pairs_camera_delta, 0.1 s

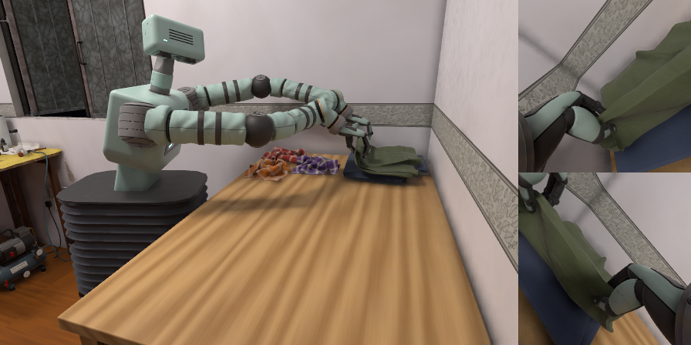R 336 -58 1100, 27 93 26, 95 -21 -22, 2, tips 15 35 102, 14 50 104, 4 49 104. L 403 -122 1274, 20 94 29, -97 16 18, 1, tips 15 -34 103, 19 -48 105, 3 -47 104. Base. Camera 1160, -4 -95 -31

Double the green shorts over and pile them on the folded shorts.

R: position x=-5 y=+12 z=+6 rotation rx=-0.3 ry=+1.6 rz=-1.9 grip=-2 thumb thumb_x=+1 thumb_y=+23 thumb_z=-13 index index_x=+3 index_y=-17 index_z=-8 middle middle_x=+0 middle_y=-7 middle_z=-3 | L: position x=-3 y=+11 z=+5 rotation rx=-0.2 ry=+0.7 rz=-0.6 grip=-1 thumb thumb_x=+1 thumb_y=-26 thumb_z=-14 index index_x=-3 index_y=+18 index_z=-9 middle middle_x=+1 middle_y=+8 middle_z=-4 | base forward=+0 left=+0 turn_left=+0.0
